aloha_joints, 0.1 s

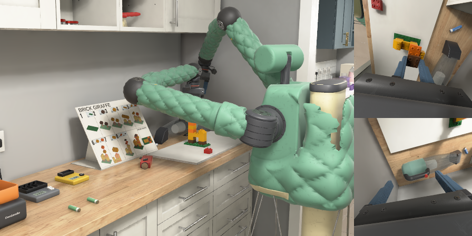R joints 147 -12 137 102 45 66 125, 732 -467 259, 11 14 -98, -1 99 14, 110. L joints 103 11 -84 103 103 -95 2, 616 -189 195, 1 0 -100, 100 -3 1, 31. Torso joints 564. Camera -545 1833 576, 52 -84 -18, -85 -53 0
[1.790, 0.193, -1.465, 1.799, 1.798, -1.662, 0.031, 0.28, 2.562, -0.213, 2.399, 1.775, 0.791, 1.146, 2.177, 1.00, 0.564]

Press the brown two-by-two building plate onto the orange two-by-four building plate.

[1.783, 0.196, -1.471, 1.803, 1.793, -1.662, 0.027, 0.20, 2.562, -0.213, 2.399, 1.775, 0.791, 1.146, 2.177, 1.00, 0.564]
